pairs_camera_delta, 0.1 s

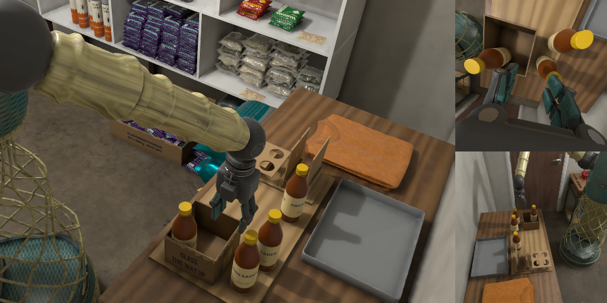R 11 147 1046, -9 75 66, 86 40 -33, 59. Camera 1051, 9 -75 -66

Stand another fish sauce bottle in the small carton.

position x=+35 y=+12 z=-10 rotation rx=-0.2 ry=+0.3 rz=-0.4
